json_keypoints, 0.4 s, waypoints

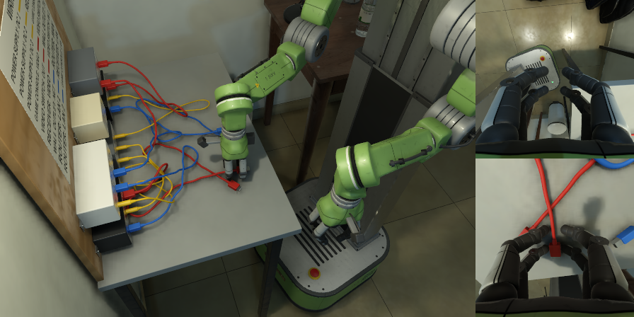R 355 -102 15, 0 0 -100, -41 -91 0, 17, tips 19 -16 147, 18 17 147, -18 18 147, -18 -18 147. L 277 198 51, 0 -1 -100, 94 -35 1, 20, tips 18 18 147, 18 -18 147, -18 -18 147, -18 18 147. Base. Camera 686 432 841, -34 -53 -78, -84 54 0
{"right": {"points": [354.2, -101.9, 134.9, 362.1, -85.2, 14.9, 347.2, -118.9, 14.8], "thumb": [18.5, -15.7, 146.7], "index": [18.4, 17.2, 146.7], "middle": [-18.4, 18.0, 146.6], "ring": [-18.4, -17.9, 146.6]}, "left": {"points": [276.7, 198.7, 170.7, 295.7, 191.1, 50.8, 258.6, 205.1, 50.6], "thumb": [18.4, 18.1, 146.7], "index": [18.4, -17.6, 146.7], "middle": [-18.4, -17.8, 146.7], "ring": [-18.4, 17.7, 146.6]}, "base": [0.0, 0.0, 0.000]}

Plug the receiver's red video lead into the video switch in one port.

{"right": {"points": [353.5, -102.2, 131.8, 358.2, -92.7, 11.8, 349.5, -112.3, 11.9], "thumb": [18.5, -7.3, 146.7], "index": [18.4, 9.0, 146.8], "middle": [-18.4, 16.4, 146.8], "ring": [-18.4, -16.3, 146.8]}, "left": {"points": [277.1, 198.6, 170.7, 296.0, 191.0, 50.8, 258.7, 205.1, 50.7], "thumb": [18.4, 17.5, 146.7], "index": [18.4, -18.3, 147.2], "middle": [-18.4, -17.4, 147.1], "ring": [-18.4, 18.3, 147.0]}, "base": [0.0, 0.1, 0.000]}
